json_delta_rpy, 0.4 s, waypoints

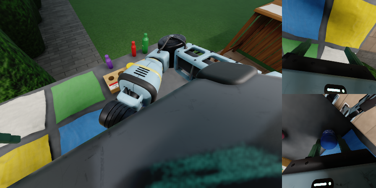R 250 -20 850, -1 0 -100, -76 65 1, 52. L 379 331 984, 0 0 -100, 1 100 0, 110. Base. Head -31 61. Camera 173 -34 1286, 42 -25 -87, -52 -85 0

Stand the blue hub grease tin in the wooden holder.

{"right": {"position": {"x": 0.7, "y": 0.2, "z": 4.5}, "grip": 0.37}, "base": {"forward": -0.1, "left": 0.0, "turn_left": 0.0}}
